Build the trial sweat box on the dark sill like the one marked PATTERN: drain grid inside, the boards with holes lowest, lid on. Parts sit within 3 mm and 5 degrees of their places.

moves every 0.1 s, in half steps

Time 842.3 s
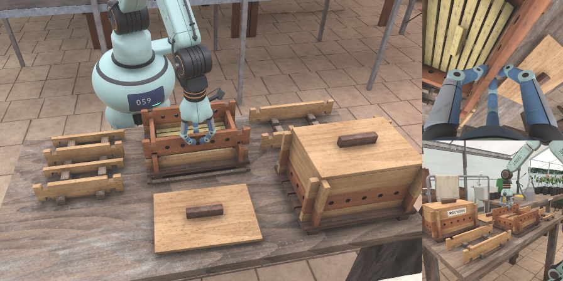C540 R487660443501600503519503402016t500482647i512507645m487508645e455539497

R500522500
R500516500t500507497i496497498m504498498
hold
hold
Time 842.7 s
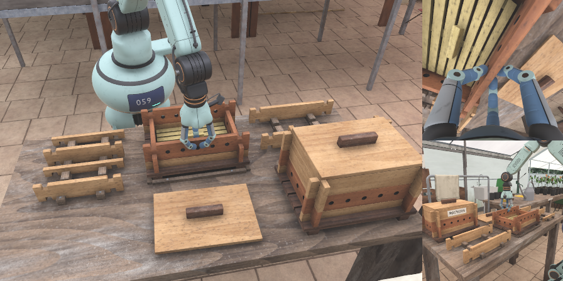C540 R487664443501600503519503402015t500482647i511508645m488508645e456541495

R500500500
Ri498496498m502496498
hold
hold
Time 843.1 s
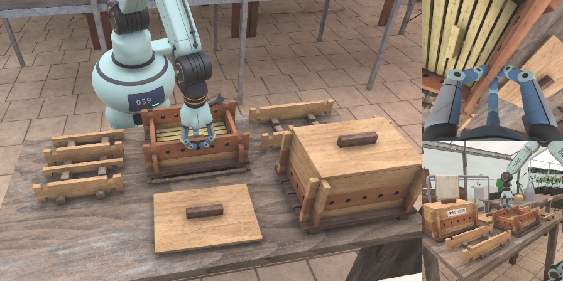C540 R487664443501600503519503402014t500482646i511508644m489508644e456541495

R500498500t500503498i499498499m500498499
R500492500t500501500i500500501m500500501
R500472500t500498500i502501500m498501500
R494450498t500496500i504502500m496502500
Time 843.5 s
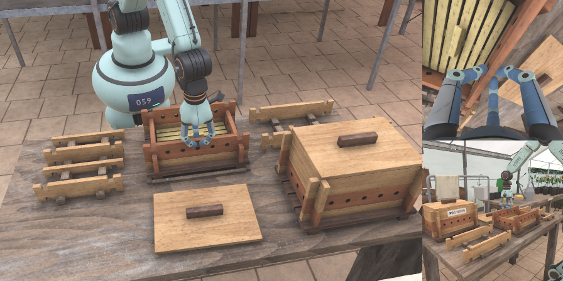C540 R487660443501600503519503402017t500480647i512509645m488509645e455539496

R474440491t500490499i511505500m489505500
R449444484t500481500i519510502m481510502
R424470475500500500500t500485500i517508502
R407498468498500501500m489506501
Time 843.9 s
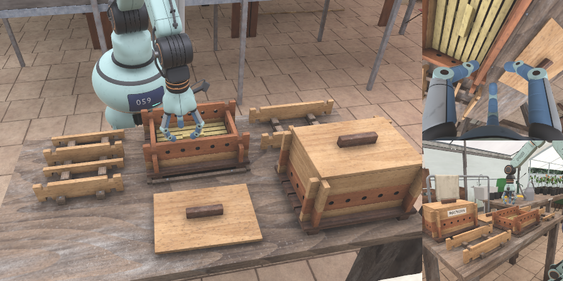C540 R474651439501600503519502402054t500463647i529517646m471518646e448534500

R400514464m494502500
R399516466i503501500
R398518465
R401516466498500501500
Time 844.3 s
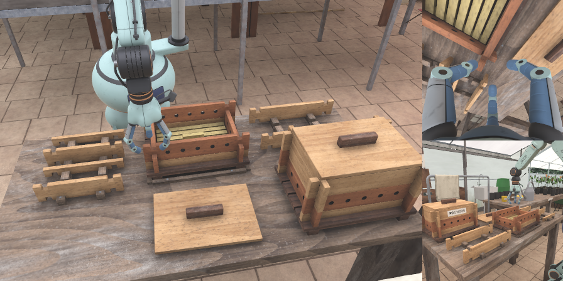C540 R451655431501600502519502402060t500462647i533519647m467519646e440535495

R401516466
R401516466
R399518466498500501500
R401516466
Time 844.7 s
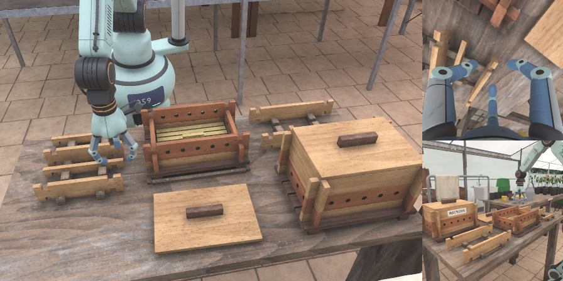C540 R429658424501600501519500402060t500462647i533519647m467519646e431538490

R399516466
R399518466498500501500
R411524469
R422530474
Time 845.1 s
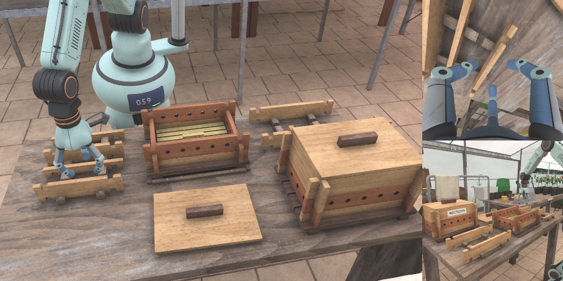C540 R408663417500600500519500402060t500462646i533519647m467519646e422544483

R449540484
R475544491
R493530496
R498510499
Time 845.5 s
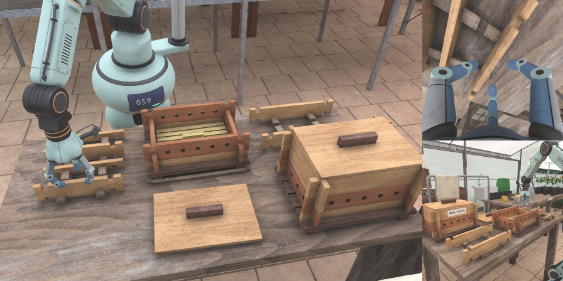C540 R403670415500600500519500402060t500462646i533519647m467519646e418550479

hold
hold
hold
R500520500t500506500i495497500m504497500
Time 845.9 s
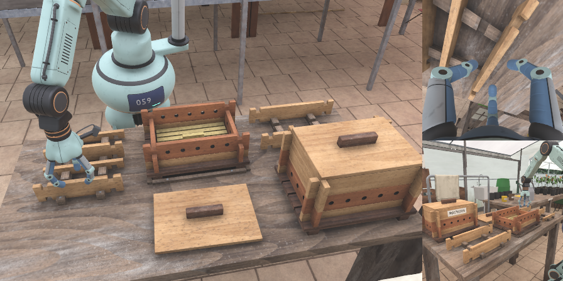C540 R403671415500600499519499402060t500462647i533519647m467519646e418550479

R500540500t500512500i489494500m510494500
R501540498502500501500t500512500
R501526498t500512500i489494500m510495500
R500514500t500512500i489494500m510495500
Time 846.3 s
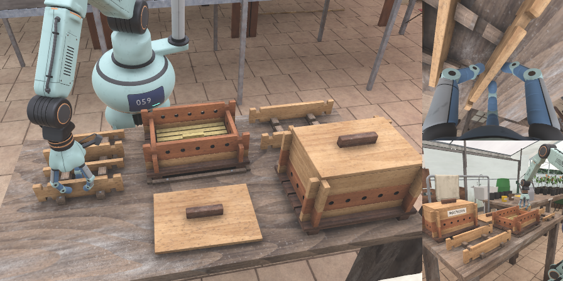C540 R403678414500600500519501402036t500475647i523513647m477513646e417555475

Rt500511500i490494500m510495500
Rt500505500i495497500m508495500
Rt500500499i500500499m504497500
Rt500503498i497497498m501499499
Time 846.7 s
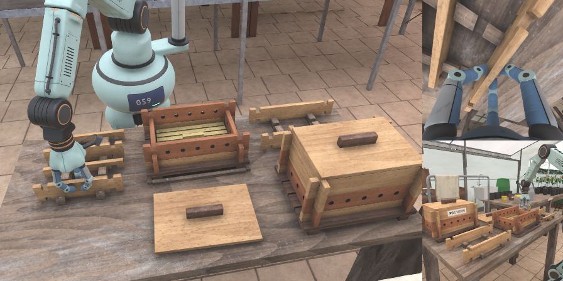C540 R403678415500600500519500402020t500482647i515510647m485509647e417555475

Rt500508497i493495496m503497497
Rt500510497i490494496m507495496
R500496500
R500482500i495494497
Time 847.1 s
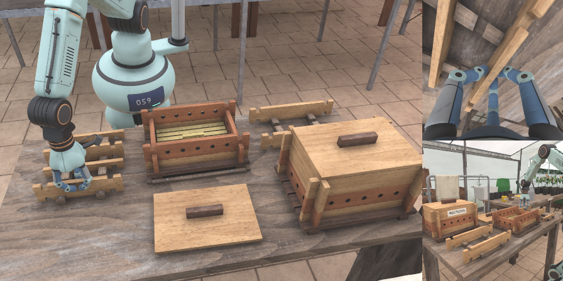C540 R403678415500600500519500402013t500483647i509509645m489509645e417555475

R500464500i498494498m503495498
R503444503500498500500m502495498
R508432508500494500500i496494497m503496497
R521436520499482502500
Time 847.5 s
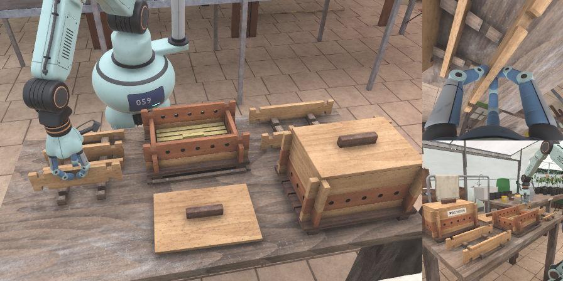C540 R404665416499600500523500403012t500483647i509508645m490509644e418548480

R535450532501470502500
R540466536502464501500
R541474538502464501500
R540480536502464501500
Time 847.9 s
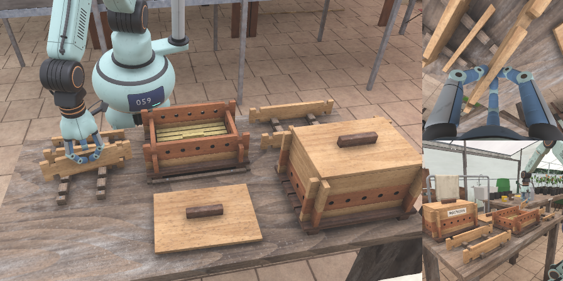C540 R413658424498600500547501412012t500483647i509508645m490509644e423539488

R539480538502464501500
R539480538500464500500
R538480535500464500500
R538480535502462501500
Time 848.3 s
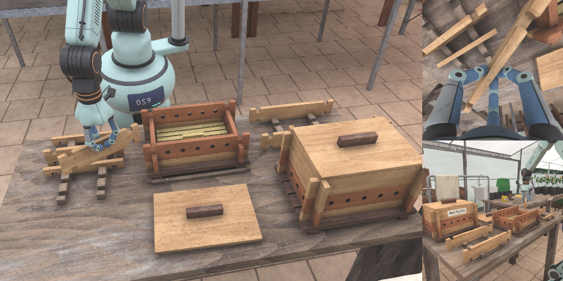C540 R422654432497600500570502429012t500483647i509508645m490509644e428533496

R538480535502464501500
R538480534502464501500
R536480535502464501500
R536480535502464501500
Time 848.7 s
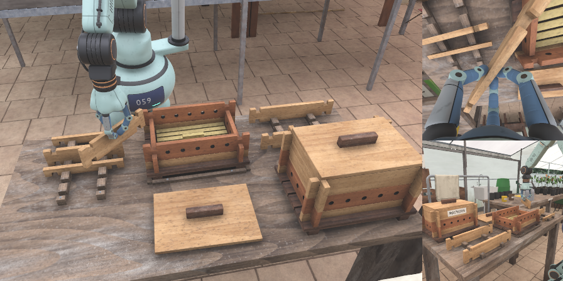C540 R430650440497600500587503451012t500483647i509508645m490509644e431529503

R538480535502464501500
R538480535502464501500
R538482535502464501500
R540480536500464500500
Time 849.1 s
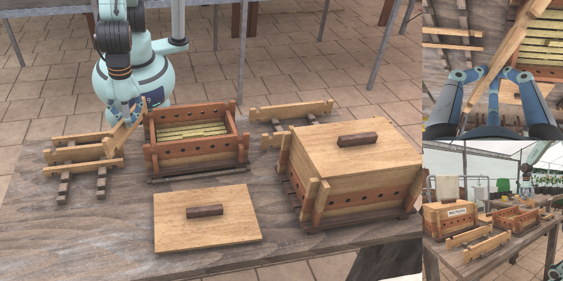C540 R438645448496600500597504477012t500483647i509508645m490509644e434525511

R539480538500464500500
R539480538502464501500
R538480535502466501500
R538486535502466501500
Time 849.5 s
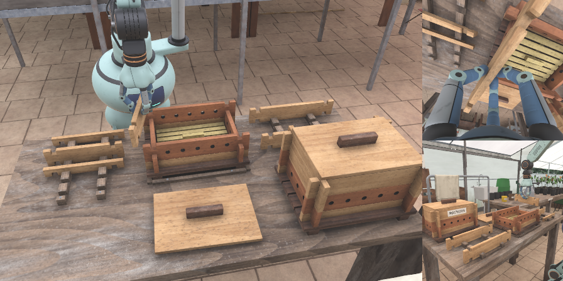C540 R447641456495600499600505504012t500483647i509508645m490509644e435521519

R534498534502470501500
R527518524500478500500
R515532514500486500500
R507524506
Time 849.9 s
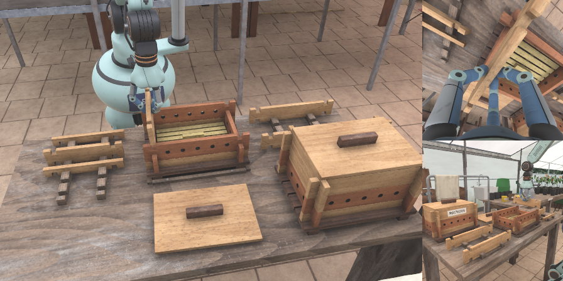C540 R452645461495600498598506519012t500483647i509508645m490509644e437521520

R502508501
hold
hold
hold
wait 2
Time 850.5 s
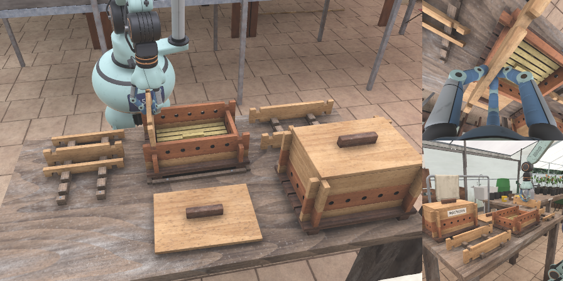C540 R452646460495600498598505519012t500483647i509508645m490508644e437521520

R499510502502500507500
R499522502505500512500
R500530500
R500532500
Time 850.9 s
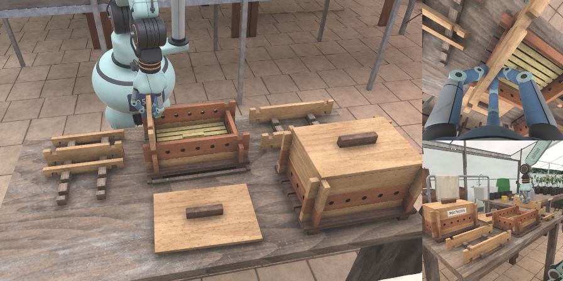C540 R452650461490599501598510519012t500483647i509508645m490508644e439523516

R500530500
R500528500
R500522500
R499516502
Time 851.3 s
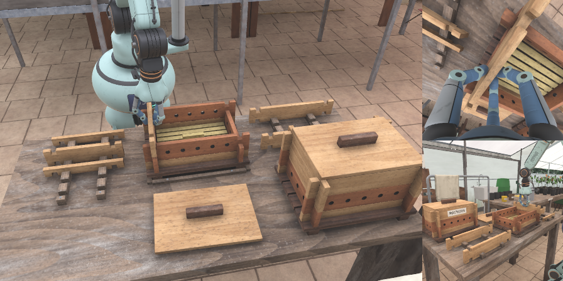C540 R452656461490599501598510519012t500483647i509508645m490508644e441526511

hold
R500502500
hold
R500500500
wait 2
Rt500506497i499496499m499497500
R500494500t500495499i509502501m490503502
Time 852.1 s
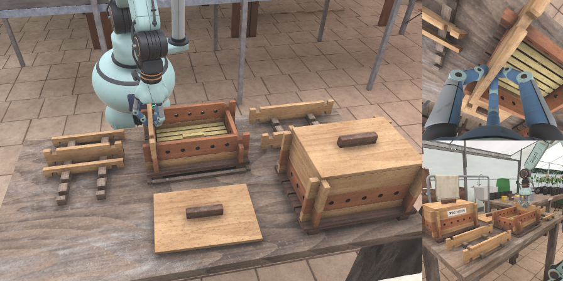C540 R452657461490599501598510519013t500482647i509508645m490509644e441526511

R500474500t500483499i520508502m480508503
R500452500t500481500i523510502m479510503
R494434498500504500500t500485500i517509501m485508501
R487428496500510500500
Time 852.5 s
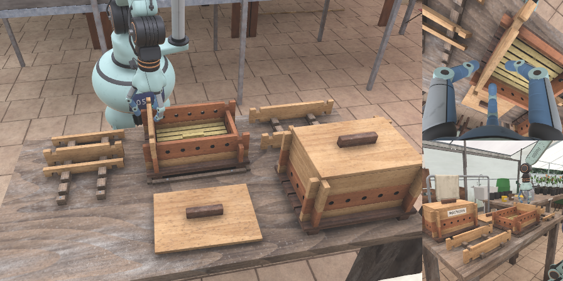C540 R451648461490599500598510518053t500464647i529517647m470517647e438522517

R472452494498520499500
R460488493498530499500
R455510492500534500500
R455520492498536499500
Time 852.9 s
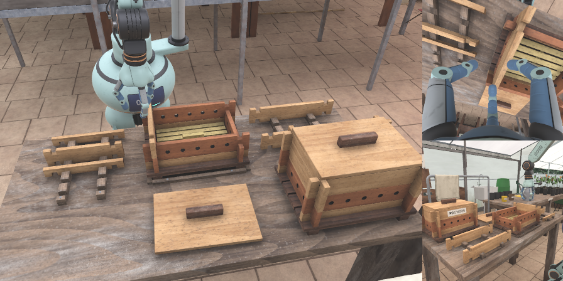C540 R442643459491600502599509494060t500462647i533519647m467519646e435521520

R456522494498536499500
R458522495499536498500
R457522492499536498500
R457522492496536499500
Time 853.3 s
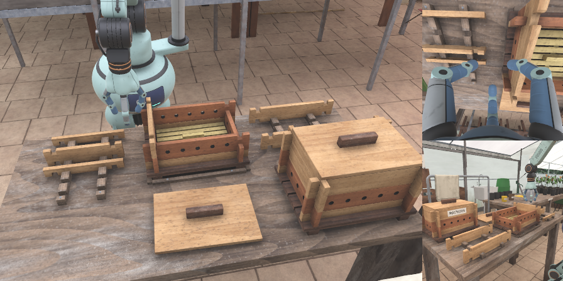C540 R433648457494600502594507467060t500462647i533519647m467519646e433522516

R458522493496536499500
R458522493498534499500
R458520493498534499500
R458520493498536499500
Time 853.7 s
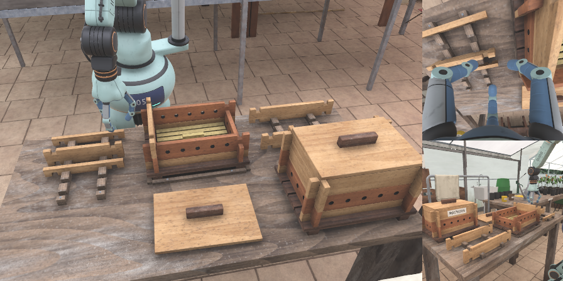C540 R423653456495600502582505443060t500462647i533519647m467519646e430524512

R458520495498536499500
R458522495498536499500
R460522493498534499500
R458520493496534499500
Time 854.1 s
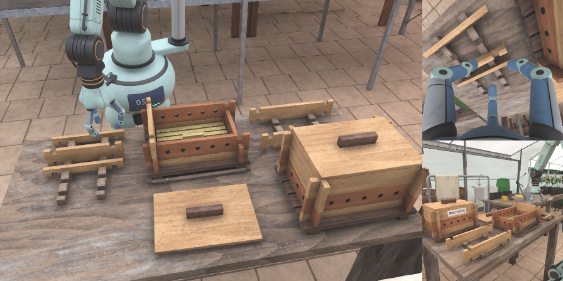C540 R414658455497600502563503423060t500462647i533519647m467519646e427526507

R457522492496536499500
R456522494498536499500
R457522492498536499500
R457522492498534499500
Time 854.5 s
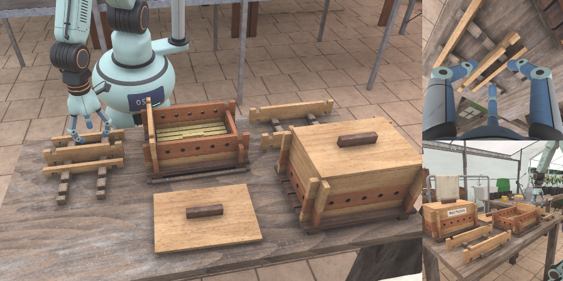C540 R405663453498600501540501408060t500462647i533519647m467519646e422529502

R458522495498532499500
R462524494498530499500
R471530494498522499500
R480534497498514499500
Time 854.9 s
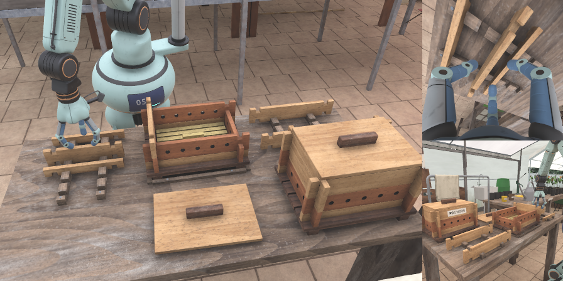C540 R397669452500600500521500402060t500462647i533519647m467519646e417533497

R490522499
R498506501500502500500
hold
R500500500
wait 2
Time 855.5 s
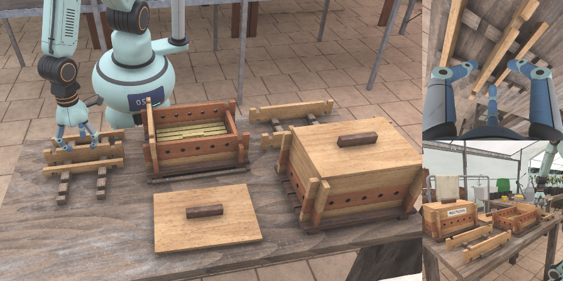C540 R396671452500600500519500402060t500462647i533519647m467519646e416534495

hold
R501520498t500512500i490494500m510494500
R501538498
R501538498t500512500i489494500m510494500
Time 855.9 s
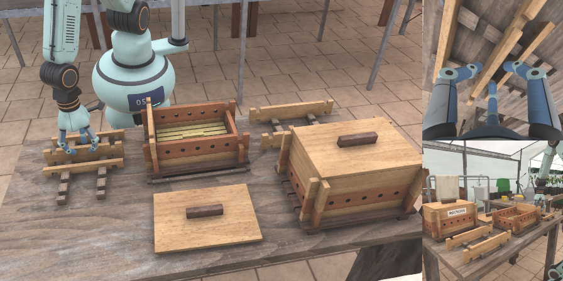C540 R396676451500600500519500402041t500472647i525515647m475514647e415537492

R500526500t500512500i489494500m510494500
R499512502t500512500i489494500m510494500
Rt500501499i497498499m503498499
Rt500504498i495497497m505497497
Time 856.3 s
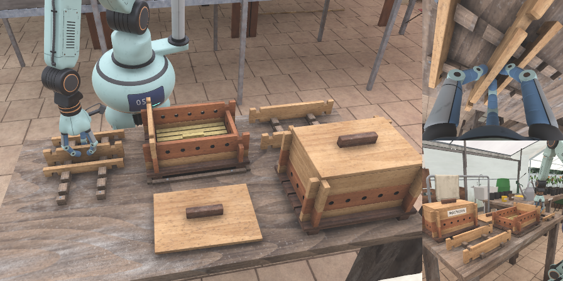C540 R396678452500600500519500402022t500481647i516510646m483510646e414539489

Rt500506497i493495496m507496496
Rt500508498i493495497m507496497
R500500500
Rt500506497i497496498m503496499
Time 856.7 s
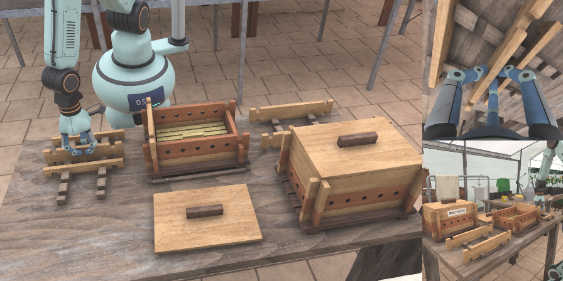C540 R396678451500600499519500402015t500483646i512509645m488509644e414539489

R501498498t500506497m501496499
R501484498i498496499
R500466500
R499446502i497496498m503497498
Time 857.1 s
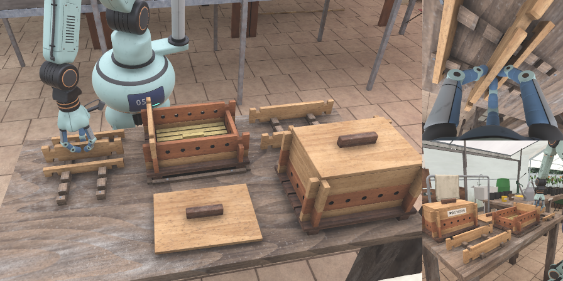C540 R396673451500600499519499402015t500482646i512509645m488508644e415537492

R500428500
R504414499500502500500
R510404501500504500500
R526404505501508498500
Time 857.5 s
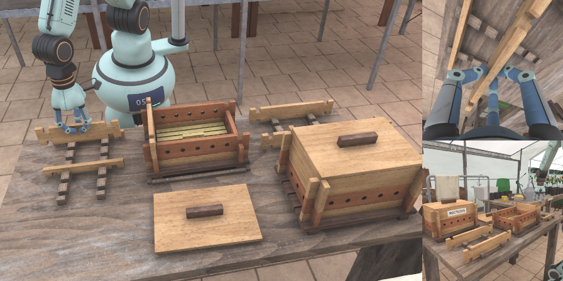C540 R398654452500600499517499401014t500482646i511508644m489509644e419528505

R543410508501514498500
R566428510502522499500
R584446513502530499500
R591470517502534499500m501496499
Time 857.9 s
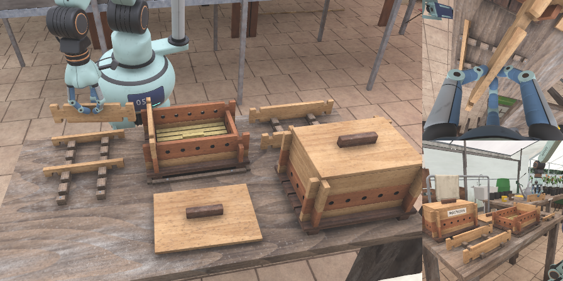C540 R413639454500600499498499400014t500482646i511508644m489509644e426521518

R593488518502536499500
R591496515502536499500
R591500515501536498500
R591502517501536498500
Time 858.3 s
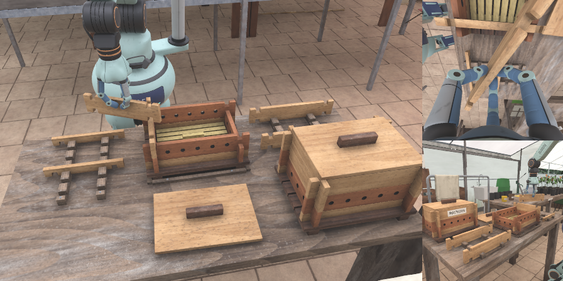C540 R434638458500600500471500404014t500482646i511508644m488509644e431519524

R589502516501536496500
R589502515501536496500
R589500515503536497500
R587500514502536499500
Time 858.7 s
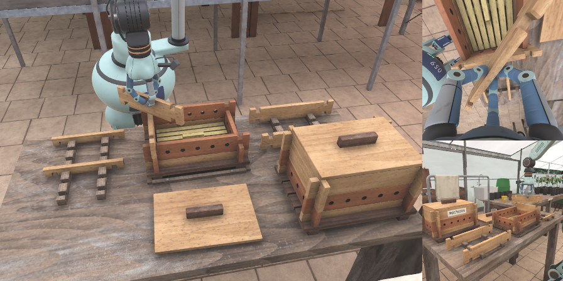C540 R453638461501600501446501416014t500482646i511508644m488508644e434519525

R587502514501536498500
R589502516501536496500
R591502517501536496500
R591500515501536498500
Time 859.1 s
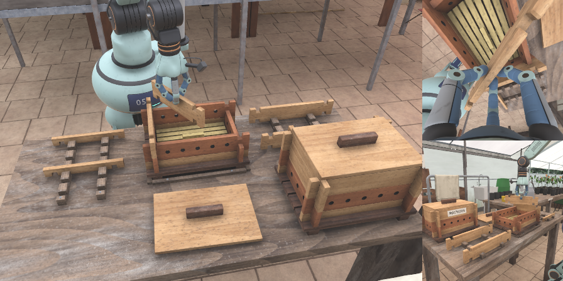C540 R473638465502600500425502434014t500482646i511508644m488508644e439520524

R589500515501536498500
R591500515501536498500
R591500515501536498500
R593502518503536497500
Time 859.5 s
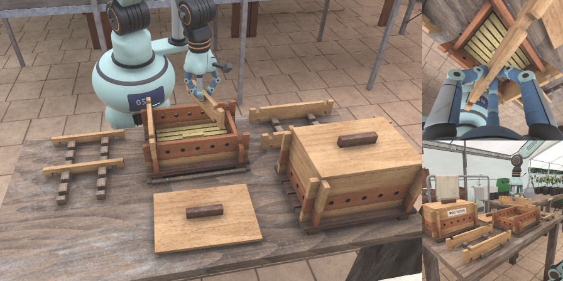C540 R494638468503600500410503457014t500482646i511508644m488508644e445522521

R595502518503536497500
R587508514501532498500
R577518513501528498500
R551532510501520498500
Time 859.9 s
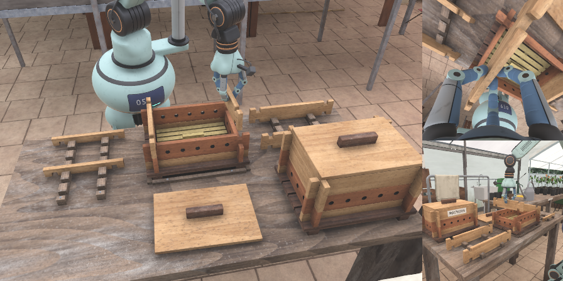C540 R512641472504600500402504478014t500482646i511508644m488508644e455527518

R526540505501510498500
R508526500
hold
R498500499
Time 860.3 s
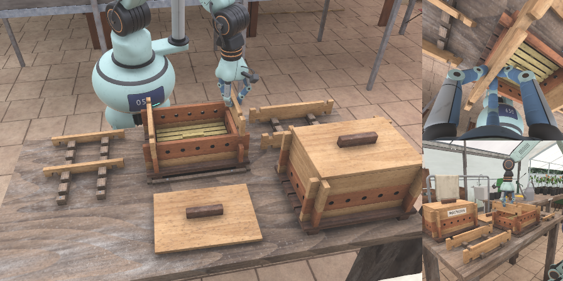C540 R514646472505600500402505481014t500482646i511508644m488508644e458529515

hold
hold
hold
Rm503497499
hold
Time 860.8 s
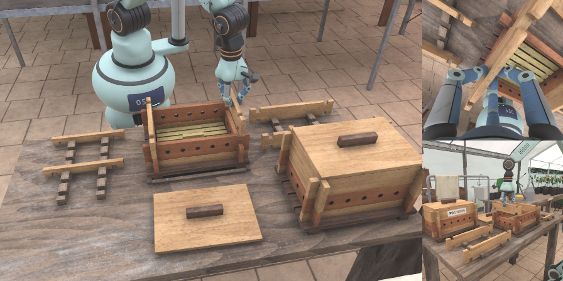C540 R514646472505600500402505481014t500482646i511508644m489509644e458529515

hold
R499508502
R499518502501500502500
R500526500
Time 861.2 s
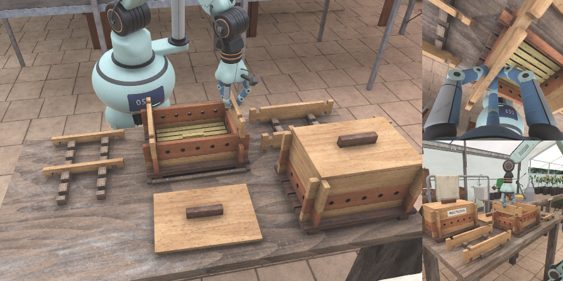C540 R513649472504600501402504481014t500482646i511508644m489509644e459530515

R500530500
R500530500
R500528500
R500522500
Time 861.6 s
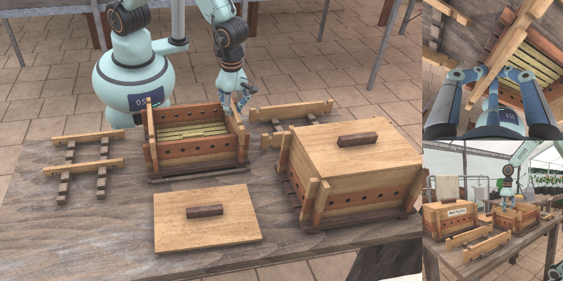C540 R514654472504600501402504481014t500482646i511508644m489509644e462532512

R500516500
R500508500
hold
Rm501496499
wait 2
Rt500503499i499498499m500498499
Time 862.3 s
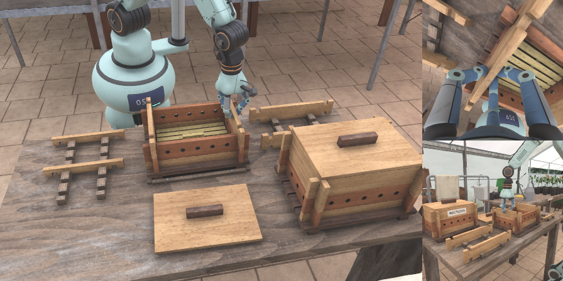C540 R514657472504600501402504481014t500482646i511508644m489508644e463533511

R500494500t500501500i499500500m501500500
R500472500t500498500i502501500m498501500
R501450502500498500500t500496499i504502500m496502500
R512442510500490500500t500489500i511505501m488505501
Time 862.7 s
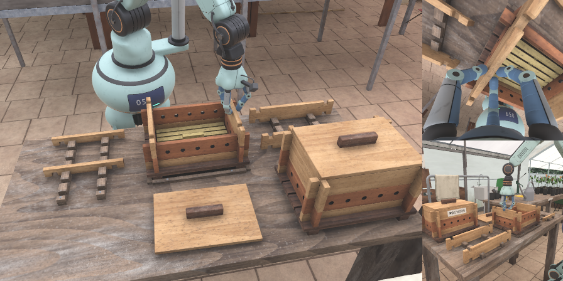C540 R514651472504600501402504480018t500480646i512510644m488510644e461531513

R527444516500482500500t500481500i519509502m481509502
R541474526500472500500t500485501i517508502m483508502
R547506532499464502500t500492500
R551520533498462501500i506502500m494502500
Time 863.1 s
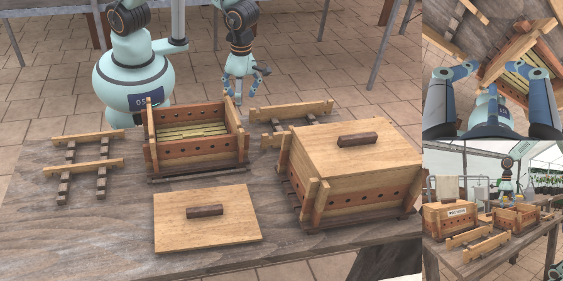C540 R521645477503600501408503461055t500463647i530518646m470518646e462530517

R550520530498464499500i503501500m497501500
R547520532500462500500
R547522532500462500500
R548520530498464499500
